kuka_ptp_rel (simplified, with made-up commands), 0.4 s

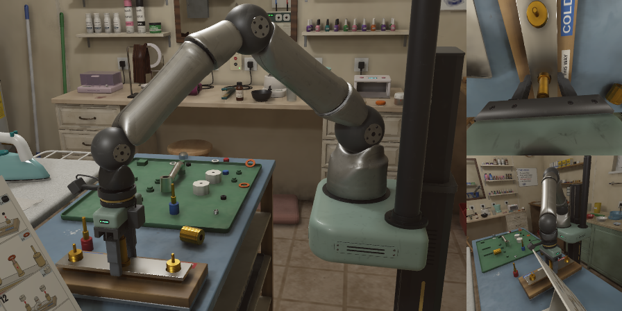R joints -36 44 13 84 -10 52 51, 466 427 53, 0 3 -100, 1 -100 -3, 53. Torso joints 526. Base. Camera 48 1176 538, 24 -92 -32, -97 -24 -3

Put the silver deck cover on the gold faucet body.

PTP_REL {A1 0.04, A2 -0.69, A3 0.12, A4 -0.02, A5 0.18, A6 0.77, A7 -0.08}
GRIP(64.5)
